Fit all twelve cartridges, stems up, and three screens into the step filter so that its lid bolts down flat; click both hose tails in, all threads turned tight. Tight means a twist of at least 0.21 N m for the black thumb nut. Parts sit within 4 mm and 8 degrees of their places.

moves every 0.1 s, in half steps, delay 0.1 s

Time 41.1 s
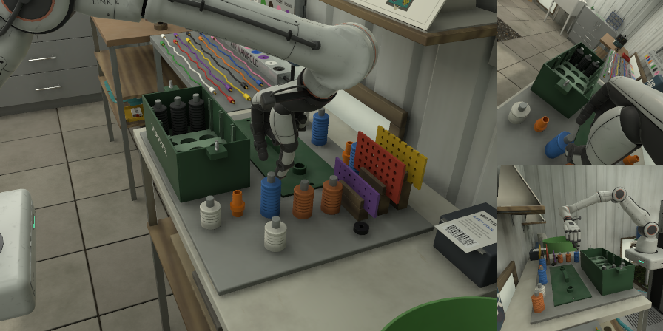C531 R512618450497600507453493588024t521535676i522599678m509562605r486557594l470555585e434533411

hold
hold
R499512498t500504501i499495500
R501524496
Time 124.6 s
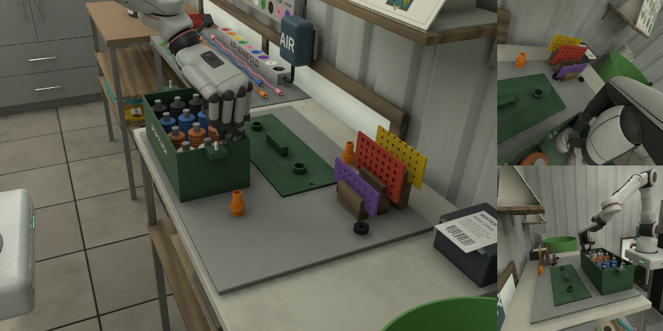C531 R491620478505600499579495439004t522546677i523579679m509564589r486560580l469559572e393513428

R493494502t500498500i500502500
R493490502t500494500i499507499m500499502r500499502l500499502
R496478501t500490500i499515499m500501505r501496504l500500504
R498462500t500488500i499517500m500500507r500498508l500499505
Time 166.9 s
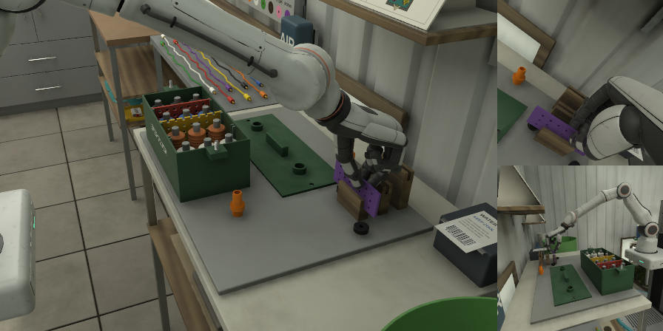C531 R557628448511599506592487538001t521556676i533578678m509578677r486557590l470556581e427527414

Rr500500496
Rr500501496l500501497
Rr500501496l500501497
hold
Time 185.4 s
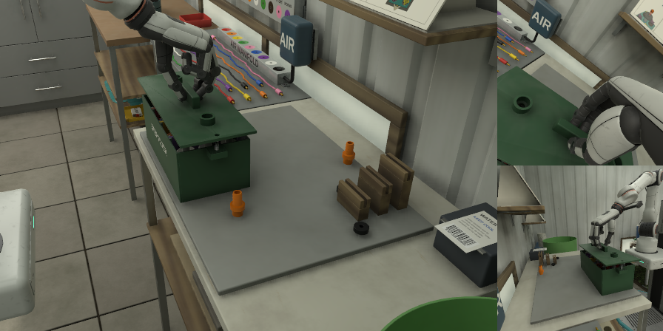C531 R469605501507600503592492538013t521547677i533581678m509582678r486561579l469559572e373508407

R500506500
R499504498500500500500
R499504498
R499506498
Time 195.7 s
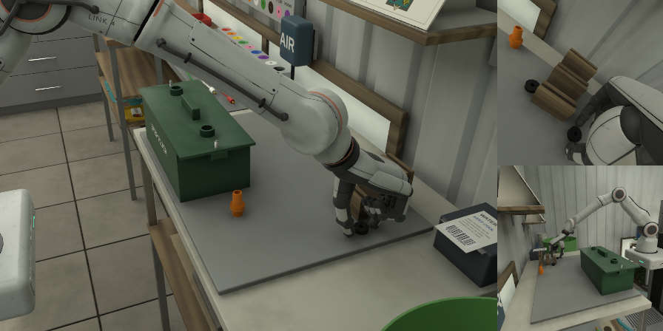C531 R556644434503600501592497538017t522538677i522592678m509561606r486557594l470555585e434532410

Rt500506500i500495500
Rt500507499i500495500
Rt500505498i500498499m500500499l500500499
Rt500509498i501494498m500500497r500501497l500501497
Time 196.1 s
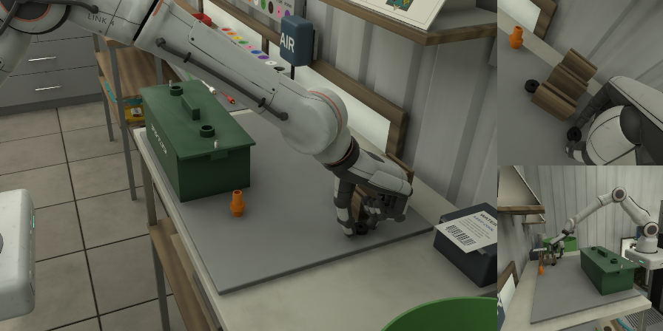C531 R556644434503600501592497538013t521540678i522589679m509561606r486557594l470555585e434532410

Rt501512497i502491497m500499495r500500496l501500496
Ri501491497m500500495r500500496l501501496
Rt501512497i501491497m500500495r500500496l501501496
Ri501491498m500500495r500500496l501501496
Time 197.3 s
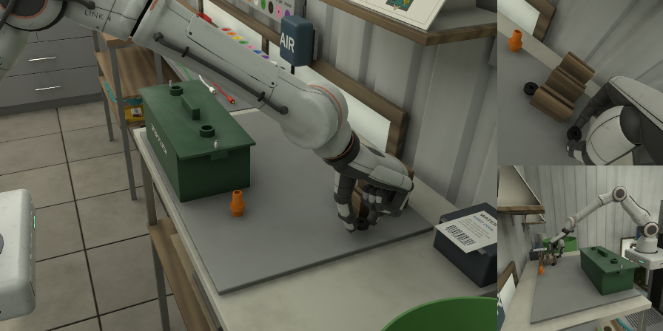C531 R555640434503600502592496538012t522542677i522588678m510563591r486558581l469558573e432531410

R469422525500498500500m499500503l501499502
R453436540i501493498
R439450555t501508498i502492497m500500501l501500500
R430460567500498502500t501509498i502491497m500501498r500501499l500501499
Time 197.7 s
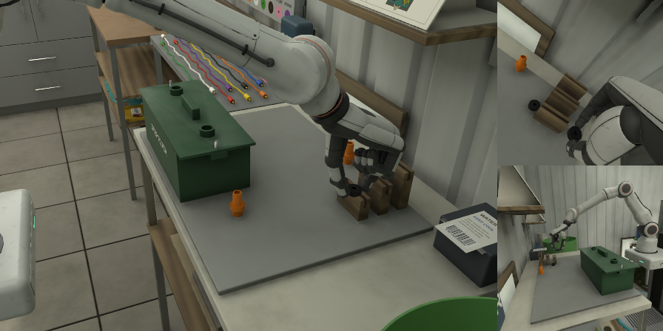C531 R549623440504600502592495539013t521542677i522589678m509563592r485560582l469558574e422523411

R428466575t501510497i501490497r500501498
R431472578500498502500t501511497m500500498r500501498l500501499
R431474580500496502500
R430476582m500500499
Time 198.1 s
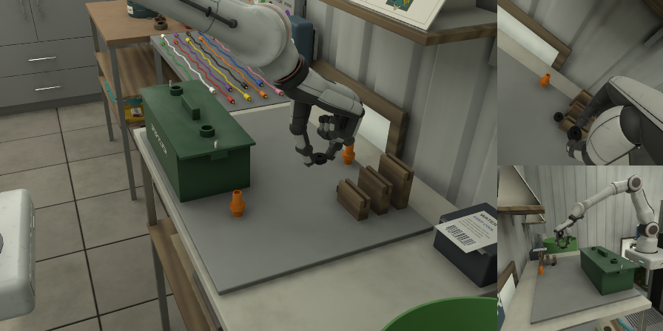C531 R534616455504600502592496540012t521543677i522588678m509564590r486561581l469559573e409516415

R430476582r500500499l501500499
R430476582502498500500
R429476579502496500500
R427478577
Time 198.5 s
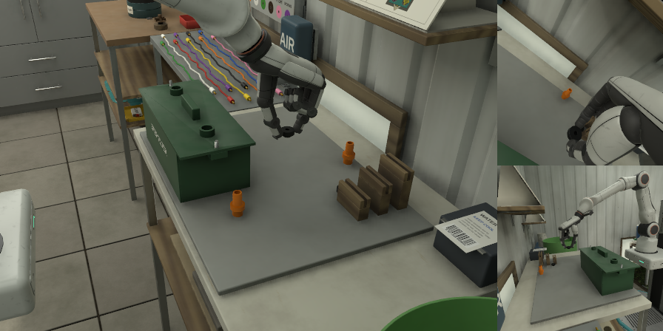C531 R519611474504600502591495541012t521543677i522588678m509564590r486561580l469559572e399513417

R425480576500498502500
R425482576500496502500
R425484576
R425484578
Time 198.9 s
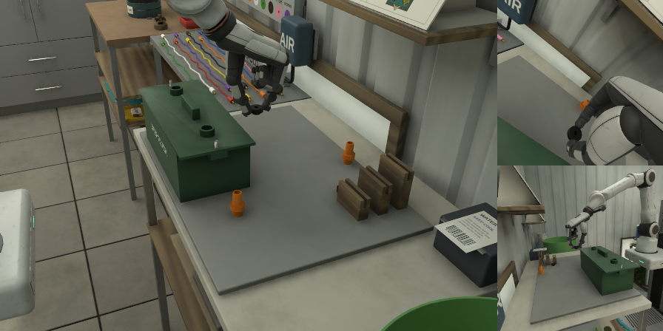C531 R503607491504600501590496543012t521543677i522588678m509564590r486561580l469559572e391511418

R423484578501498502500
R423486576
R424488572502496500500
R422490573
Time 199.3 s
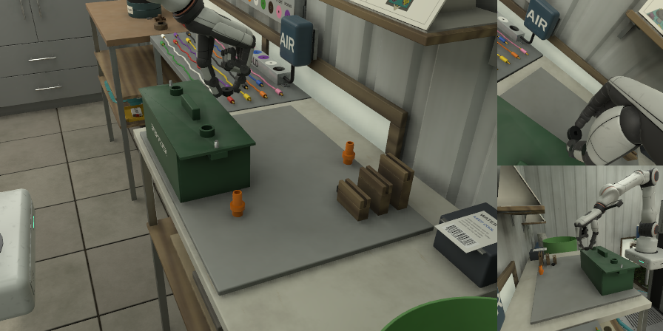C531 R487604508504600502590496544012t521543677i522588678m509564590r486561580l469559572e386510419

R421492571
R421494571500498502500
R419498570
R421506567
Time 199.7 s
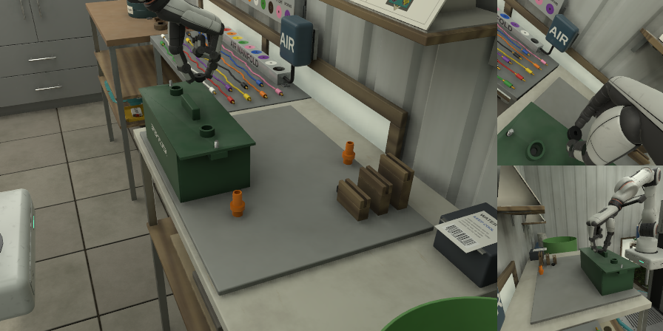C531 R470602525504600502589495545012t521543677i522588678m509564590r486561580l469559572e384510422

R429514561502498500500
R442518550
R461518534
R477512519
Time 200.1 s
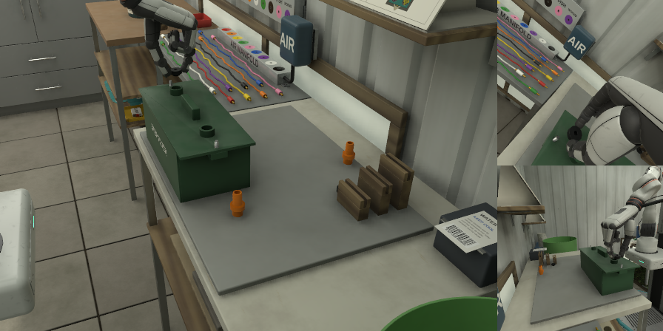C531 R455605539504600502589495546012t521543677i522588678m509564590r486561580l469559572e383511428

R490504506
Rt501509498m500500499
Rt501506499i501494499m499500500l500500501
Rt501505499i501495499m500499502r500500502l501499502
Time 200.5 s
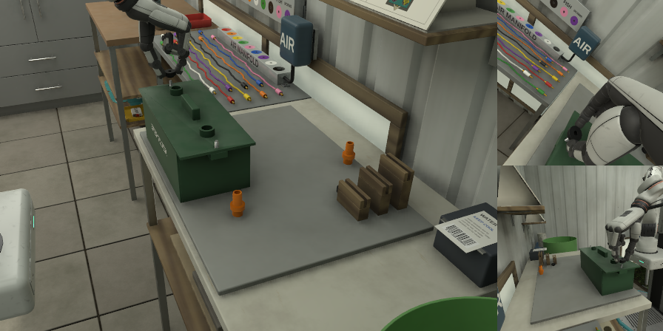C531 R452607541504600502589496546012t521543677i522588678m509564589r486561580l469559572e383512430

Rm500499504r500499503l501499503
Rt500505499m500499504r500499503l501499503
R501498496m500500503
hold
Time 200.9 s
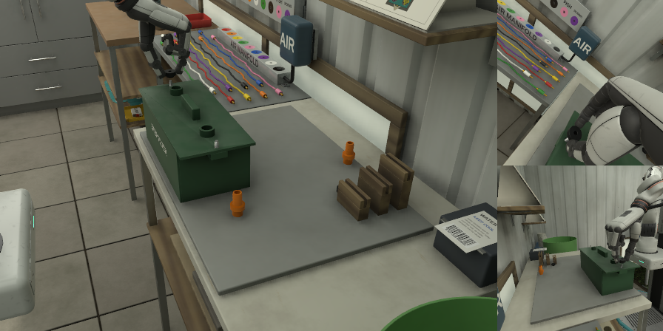C531 R452607541504600502589496546012t521542677i522589678m509562592r486560583l469558575e383512430

hold
hold
R499500496500500502500
R499502496498500501500
R500504498496500501500
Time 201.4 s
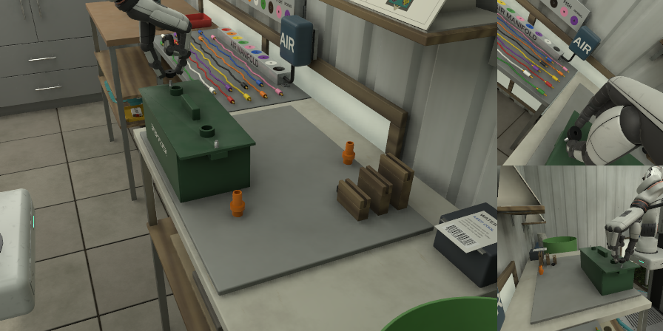C531 R452607541503600502589496546013t521542677i522589678m509563594r486560583l469558576e383512430

R499504498496500501500
R499506498m500500501r500499501l501499501
R499506496
R501508496
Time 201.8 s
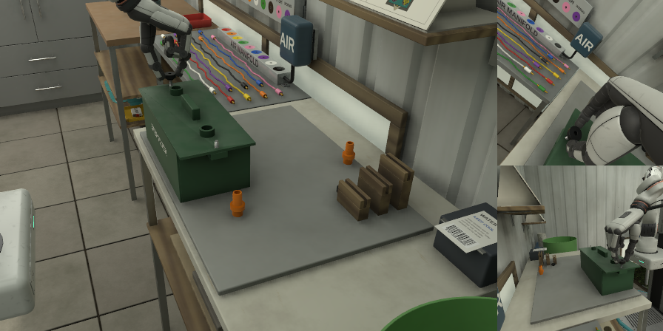C531 R452608541502600499589498546013t521542677i522589678m509562594r486559584l470558576e384512431

R500508498
R499508498
R499508498
R499508498
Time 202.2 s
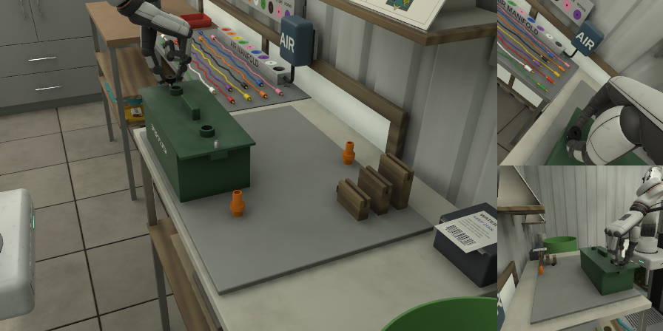C531 R452611541502600499589498546013t521542677i522589678m509562594r486559584l470557576e384513432

R499508498
R499506498t501505499
Rt501506499i500493499r499501499l500501499
R499498498t502508498i501491498m500501498r499501498l500501498
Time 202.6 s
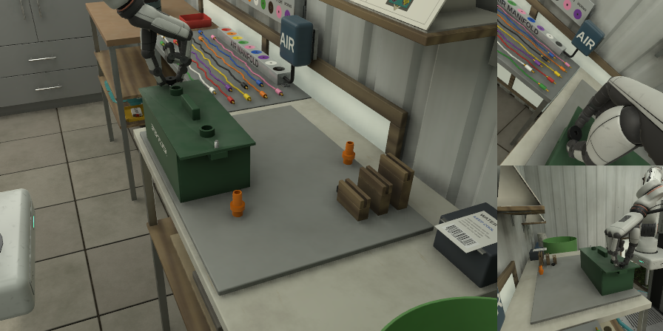C531 R452612541503600500589498546012t521542677i522589678m509562594r486559584l470557576e384513432

Rm500501497r500501497l500501498
Rm500501496r500501497l500501498
Rr500501497l500501498
hold
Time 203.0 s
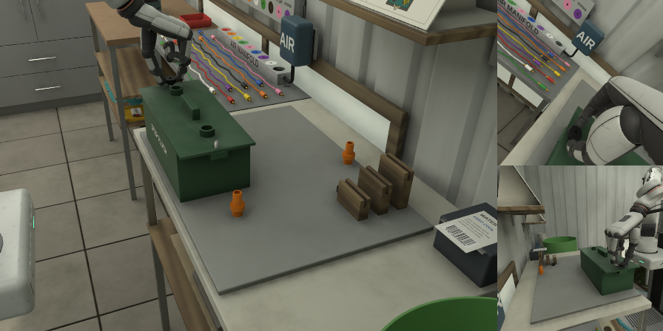C531 R452612541503600499589498546012t521543677i522588678m509564591r486560582l469558574e384513432

hold
Rt501504499i501495499
Rt500501500i500499500r500500501
Rt500499500i500501500
Rt500498500i500501500
Rt500498500i499502500
Rt500497500i499502500
Rt500497500i499506499m500500503r500499503l500499502
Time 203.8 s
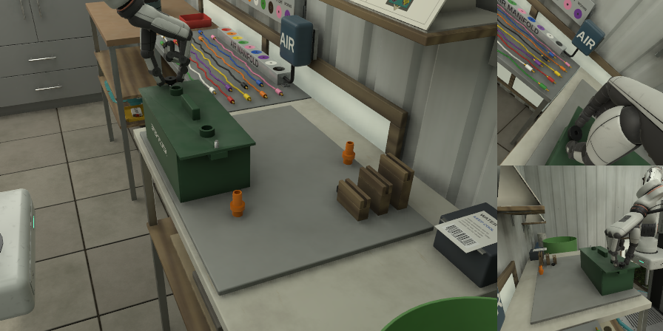C531 R452612541502600499589498546016t521540677i521591679m509564590r486560581l469559573e384513432

Ri500504500m500500506l501496505
Ri500503500m500499506r500498509l501497507
Rm500496507r500499506l501499504
R501500496500500502500m499498506r500500505l501500502
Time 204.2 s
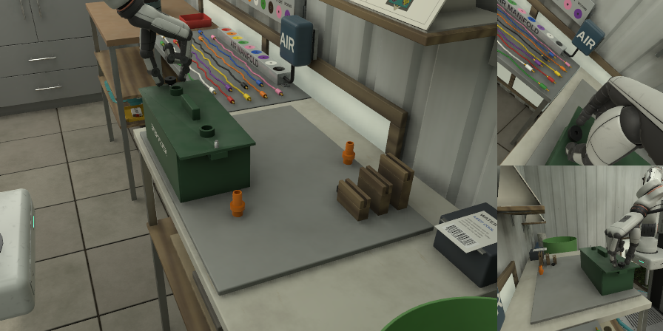C531 R452612541502600499589498546021t521538677i521596678m510563596r486558588l469556579e384513432

R501504496501500504500m499499505r500500503l501500502
R501504496503498505500m500500503r500500503
R499502496m500500503l500500502
Ri500499500m500501503r500499502l500500503
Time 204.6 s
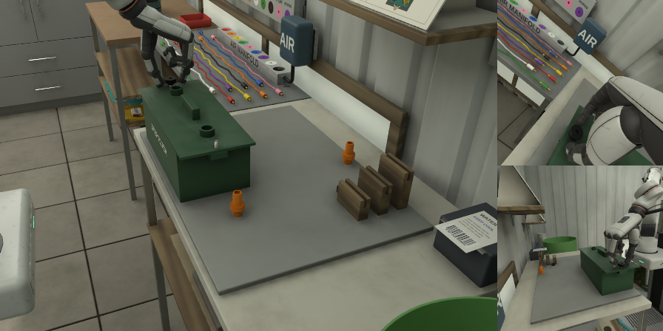C531 R452613541500600500588500547020t521537677i521597678m509560602r486558592l470556581e385513432

hold
Ri500498499m500501502l501500502
Rm500501502
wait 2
R499500498
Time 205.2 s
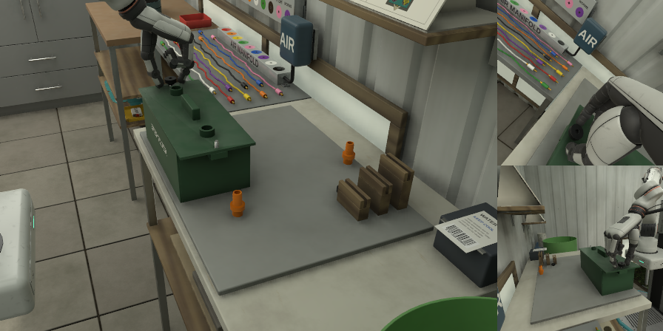C531 R451613541500600500588500547020t521538677i522595678m509561605r486557593l470555584e385513432

hold
Ri500500501
hold
hold
R500498498
hold
R500498498i499501500
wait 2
Ri500500499
hold
R500496498
hold
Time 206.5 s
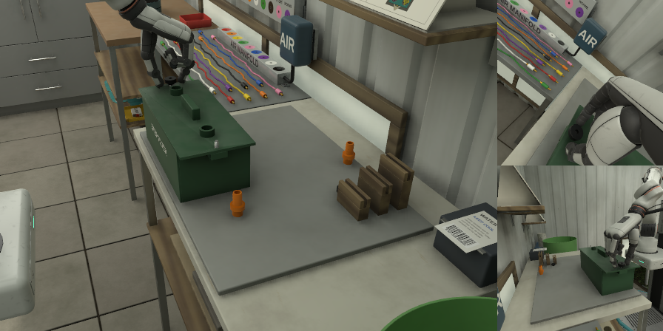C531 R452613541500600500588500547020t521537677i521595678m509562606r486557593l470555584e385513432

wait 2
Rt501505500i500497501
hold
Rt500505500i500496500
Rt500504500i500493500
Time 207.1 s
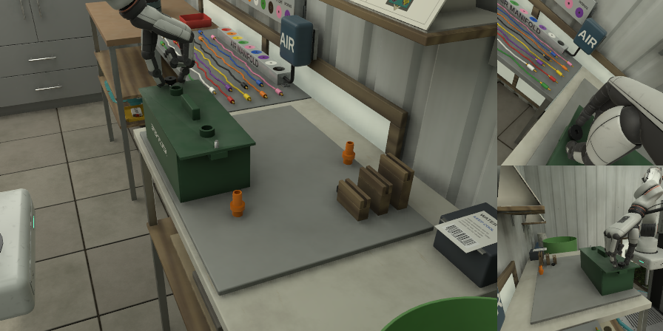C531 R452612541500600500588500547015t521541677i522594678m509562606r486557593l470555584e385513432

Rt500499500
Ri500497500
R499498498t500505499i500496499m500500499
Rt500509498i501492497m500500496r500500497l500501497
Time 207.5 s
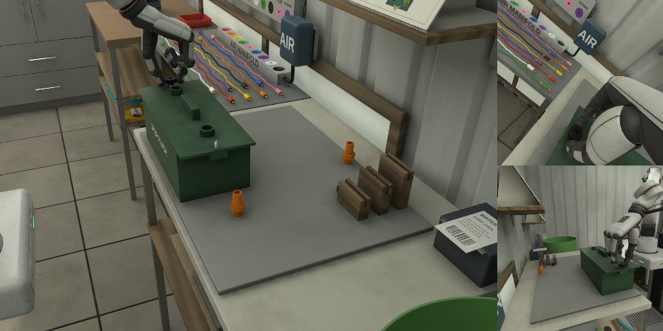C531 R452612541500600500588500547013t521541677i521590679m509562606r486557593l470555584e385513432

Rt501511497i502490496m500499495r500500496l501500496
Rm500500495r500500496l501501496
Rt501509498m500500495r500500496l501501496
Rm500500495r500500496
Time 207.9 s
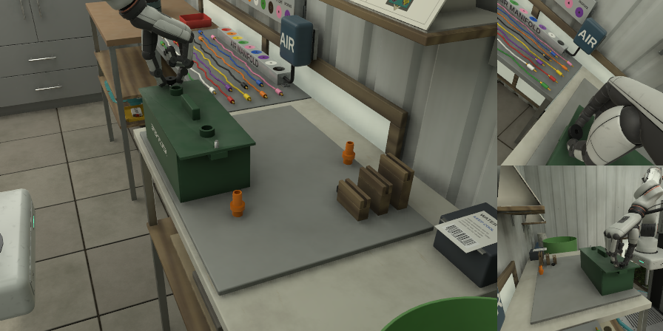C531 R452613541500600500588500547010t521544676i522589678m509562600r486557589l470556580e385513432

Ri501490498m500500496r500501496l500501497
Rm500500496r499501496l500501497
Rm500500496r499501496l500501497
Rm500500496r499501496l500501497
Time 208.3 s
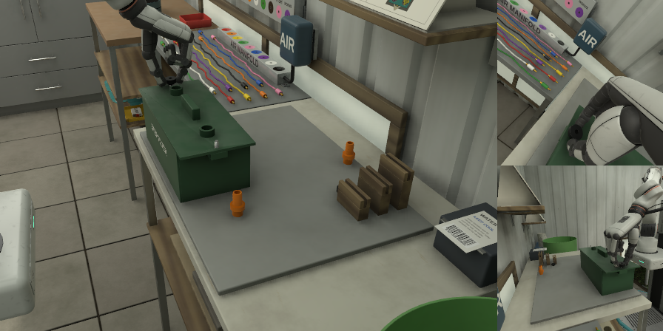C531 R452612541500600500588500547010t521544676i522589678m510562594r486558584l470558576e385513432

Rm500501496r500501497l500501497
hold
Rm499502498r500502498
hold
hold
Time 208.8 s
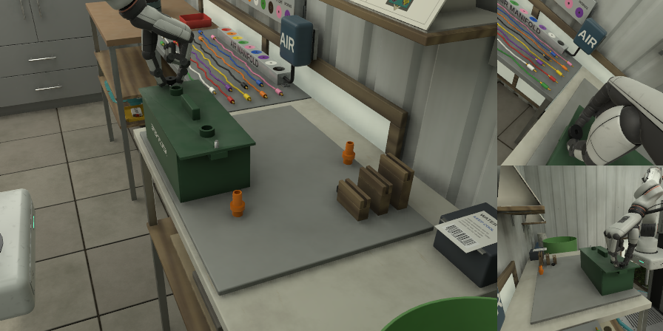C531 R452612541500600500588500547012t521544676i522589678m509564589r486560580l469559572e385513432

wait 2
Rt501506498i501494498m500500502r500500501l500500501
Rt500496500i500504500m500500503r500499503l500499502
Rt498495500i501505500m500499504r500499504l501499503
Rt492497500i507502500m500499504l501499503
Rt485503500i514497500r500500503
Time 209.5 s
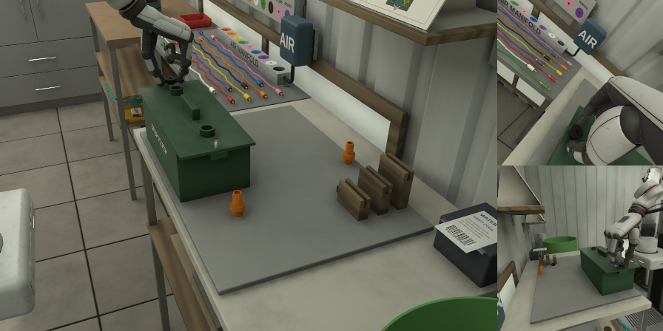C531 R452612541500600500588500547017t520540676i523593678m509563593r486559583l469558575e385513432

Rt483508500i517492500m500500502l500500502
Rt488510500i512491500m500500502r500499502
Rt497510500i503491499l501500502
Rt505511499i496490498m500500502r500500501
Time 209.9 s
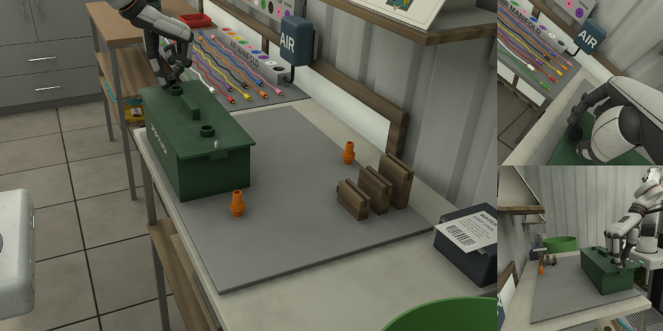C531 R452612541500600500588500547004t501548676i541585678m509563596r486559586l469558577e384513432

Rt509511499i494488497r500500501
Rt509505500i494491498r500500501
Rt509504500m500500501r500500501
Rt510504499i494492497l500500501
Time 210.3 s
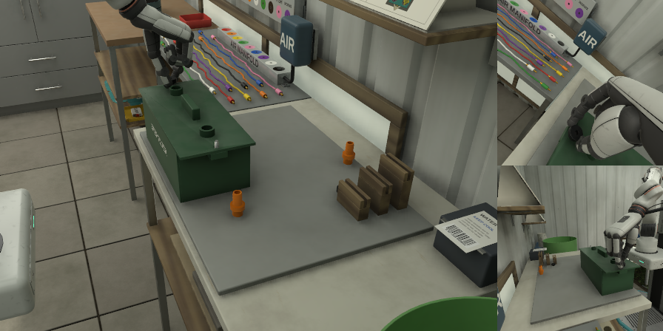C531 R452612541500600500588500547000t505553677i538584679m509563597r486558587l470558578e385513432

Rt510505498i493492496
Rt511505498i492492496
Rt512506497i492492496
Rt512507497i493491496r500500501
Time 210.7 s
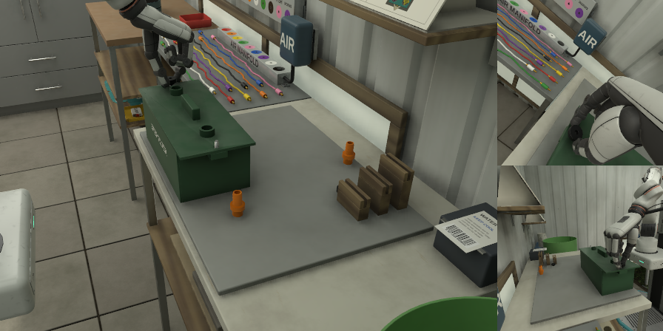C531 R452612541500600500588500547006t512548677i531587679m509563598r486559588l469558579e385513432

Rt511509497i494490497m500500501
Rt509510497i496489497
Rt503498500i497501500
Rt501495500i499504500
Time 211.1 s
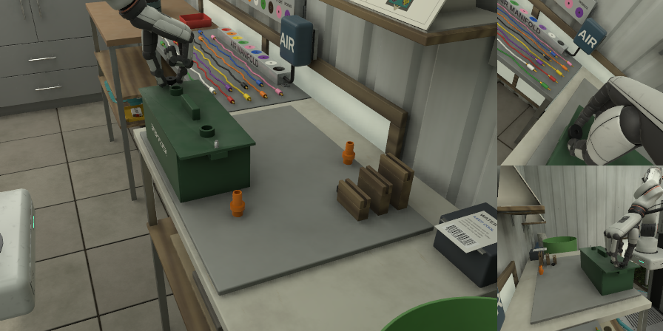C531 R452612541500600500588500547010t521545676i522589678m509563599r486559588l469558579e385513432

Rt500495500i500505500
Rt495497500i504503500
Rt488501500i511499500
Rt483506500i516494500
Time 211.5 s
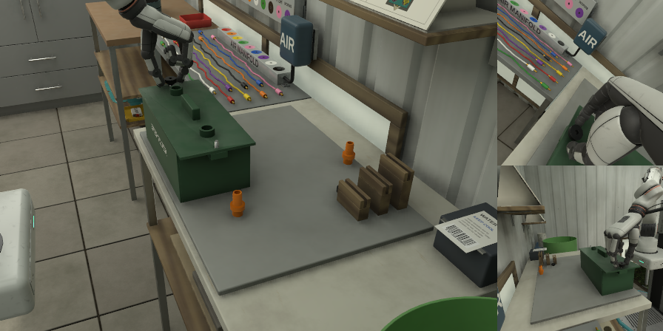C531 R452612541500600500588500547017t518540677i525593678m509563599r486559588l469558579e384513432

Rt485509500i515491500
Rt493510499i507491499
Rt502511499i499490498
Rt508511499i494489497
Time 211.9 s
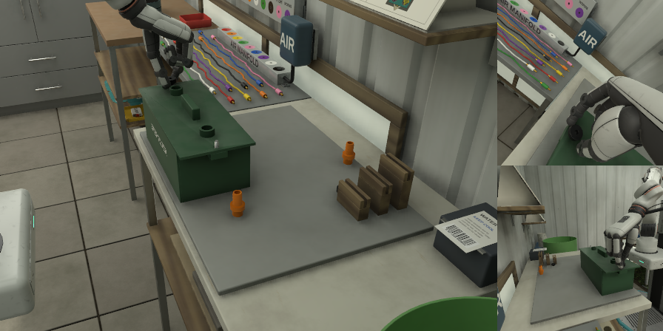C531 R452612541500600500588500547002t501550676i541583678m509563599r486559588l469558579e384513432

Rt510507500i494491498
Ri495493498
Rt509504500i495493498
Rt510504499i494493497
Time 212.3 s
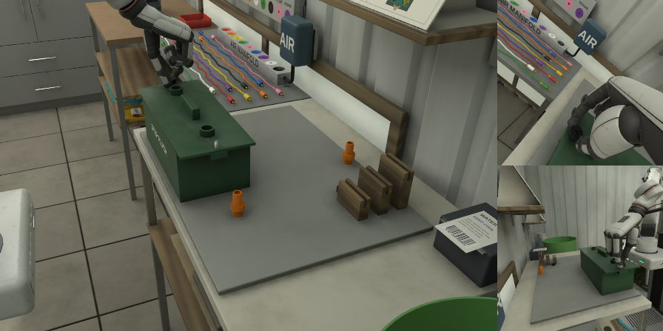C531 R452612541500600500588500547000t506553677i538583678m509563599r486559588l469558579e385513432

Rt511504498i492493496
Rt513505497i492493496
Rt513507498i492492497
Rt512508497i493491497
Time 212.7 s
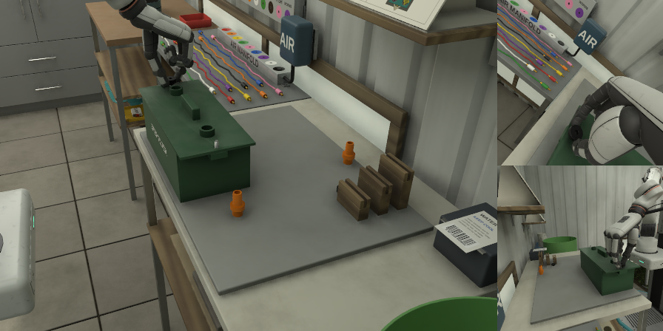C531 R452612541500600500588500547008t512547676i530588678m509563599r486559588l469558579e385513432

Rt511510497i495490497
Rt505499500i497500500
Rt502497500i499503500
Rt501495500i500505500
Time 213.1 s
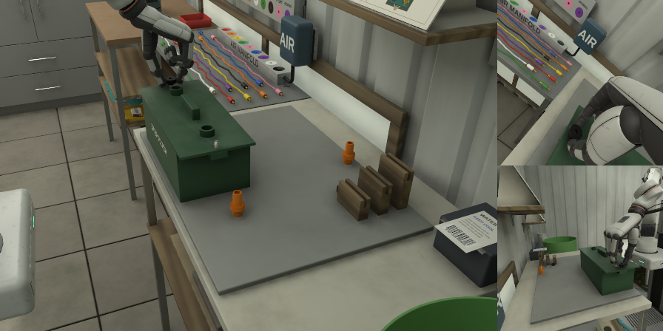C531 R452612540500600500588500547012t520543677i522590679m509563599r486559588l469558579e385513432

Rt498496500i502504500
Rt491499500i508501500
Rt484505500i514496500
Rt483509500i516491500
